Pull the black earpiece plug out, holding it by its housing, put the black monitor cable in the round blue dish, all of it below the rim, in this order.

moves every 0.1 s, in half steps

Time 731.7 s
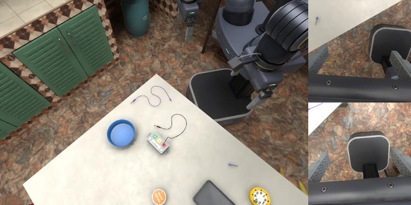C564 R524627394500600500482500598110e572549454 L561617316500600500482500598110e630543351

R501498501 L501498501500500500460
L492502497500498500460
L475510491500494500460
L453520481500488500500
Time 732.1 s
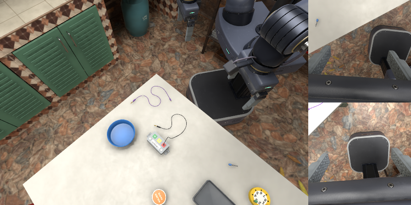C564 R524627394500600500482500598110e572549454 L558618314500600500479500598093e627544350

L436528472500484500460
L422536466499480501460
L417540463499478501460
L415544461499478501467
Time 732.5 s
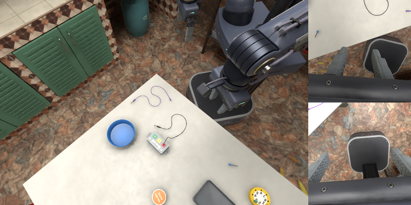C564 R524627394500600500482500598110e572549454 L541626306500600500465500594035e611548343

L412546461499478501500
L417550463499478501500
L415554464499478501500
L418560464499478501500
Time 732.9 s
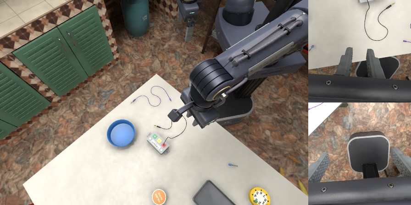C564 R524627394500600500482500598110e572549454 L523637298501600500450500587024e592558336

L422564466499478501500
L428568466499478501500
L432574470499478501500
L443574477499478501500
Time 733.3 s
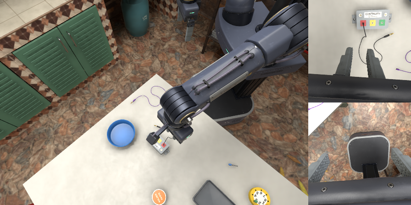C564 R524627394500600500482500598110e572549454 L508653291501600500437500578024e575574331

L458570481499482501500
L472554488500486503500
L483540494500490503500
L492520497499494501500
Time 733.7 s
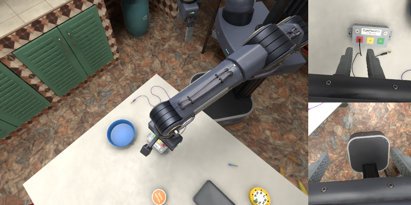C564 R524627394500600500482500598110e572549454 L502664289500600500430500572024e567585329

L497508500
hold
hold
L503496503
hold
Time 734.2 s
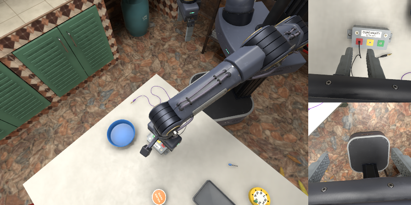C564 R524627394500600500482500598110e572549454 L502664289500600500430500571024e566586329

L503500503
L503516503
L503532503
L504544502
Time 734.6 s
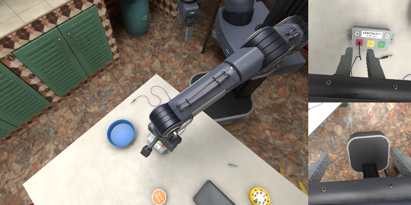C564 R524627394500600500482500598110e572549454 L502668289500600500430500571024e566587329

L504548502
L504544502
L503534503
L503520503
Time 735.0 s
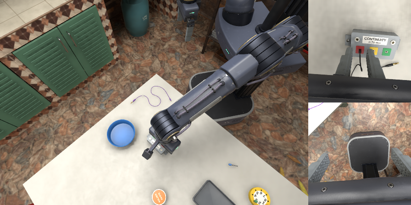C564 R524627394500600500482500598110e572549454 L502676289500600500430500571024e565591328

L501512504500502500500
L501504501
hold
hold
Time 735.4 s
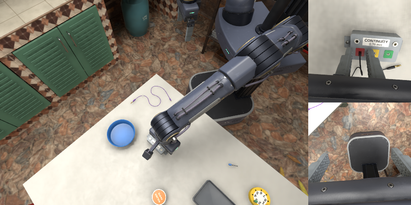C564 R524627394500600500482500598110e572549454 L502679289500600500430500572024e565592327

L500496503499500501496
hold
L503496503500500500500
hold
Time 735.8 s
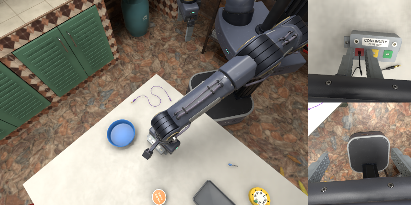C564 R524627394500600500482500598110e572549454 L502679289500600500430500572020e565591327

L501498501500500500496
hold
L503498503500500500496
hold
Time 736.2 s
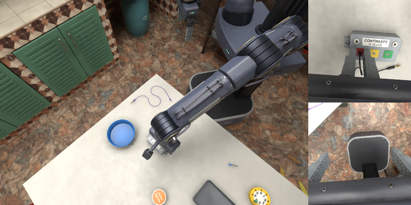C564 R524627394500600500482500598110e572549454 L502679289500600500430500572012e565592327

L501496501500500500497
hold
L500498503500500500497
hold
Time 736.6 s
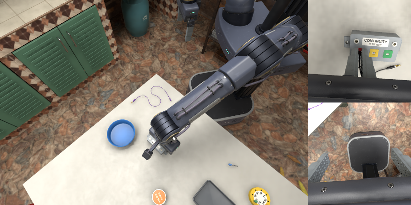C564 R524627394500600500482500598110e572549454 L502679289500600500430500572005e565592327

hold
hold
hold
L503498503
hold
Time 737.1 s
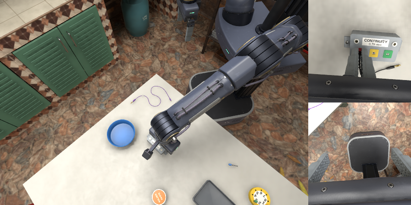C564 R524627394500600500482500598110e572549454 L502679289500600500430500572004e565592327

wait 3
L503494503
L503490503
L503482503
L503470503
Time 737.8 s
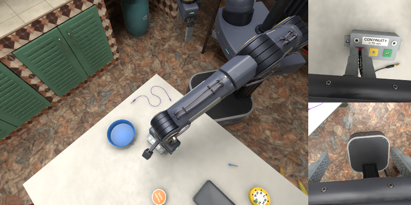C564 R524627394500600500482500598110e572549454 L502677289500600500430500572004e565591328

L501460501
R501500504 L501460501
L501464501
L501472501
